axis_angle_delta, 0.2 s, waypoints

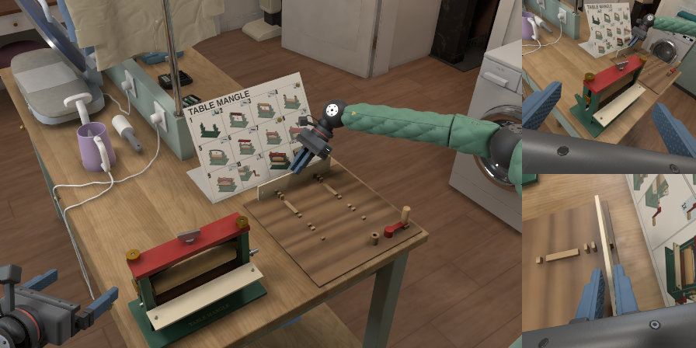R 958 -260 73, 3 70 -71, 100 -5 0, 13. L 629 471 365, 53 -76 -37, -82 -58 0, 110. Base. Camera 1 536 1032, 64 -45 -62, -58 -81 -1

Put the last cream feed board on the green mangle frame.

right position: 0.1 -0.1 -2.0; rotation: -0.31 -0.76 -0.57 0.1
left position: 0.0 0.0 0.0; rotation: 0.99 -0.03 -0.12 0.1
base: 0.0 0.0 0.0
